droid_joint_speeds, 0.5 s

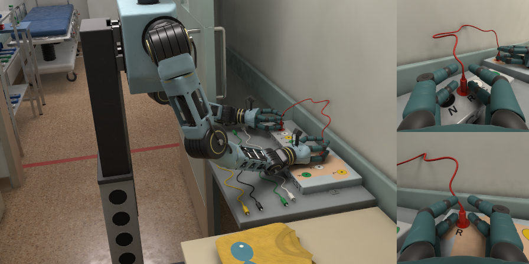R joints 12 10 -39 59 47 30 63, 589 -88 67, 96 27 -1, 27 -96 0, 15, tips 19 -15 130, 19 16 131, -19 17 131, -19 -17 131. L joints -2 -4 15 68 107 -52 -34, 529 155 66, 82 -57 -1, -57 -82 -3, 17, tips 18 17 131, 19 -16 131, -19 -17 131, -19 17 131. Torso joints 846. Base. Camera -62 -1286 750, 17 89 -42, 98 -21 -5

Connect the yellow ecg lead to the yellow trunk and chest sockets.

[-0.53, 0.17, 0.30, 0.76, 0.06, -0.36, -0.47, 0.81, 0.000, 0.005, 0.000, 0.000, 0.000, 0.000, 0.000, -0.003, 0.000, 0.000, 0.002, 0.000, -0.47, 0.02, -0.07, 0.65, -0.23, 0.12, 0.13, 0.82, 0.000, -0.004, -0.001, 0.000, 0.004, -0.001, 0.000, 0.002, -0.001, 0.000, -0.002, -0.001, 0.001, 0.000, 0.000, 0.000]
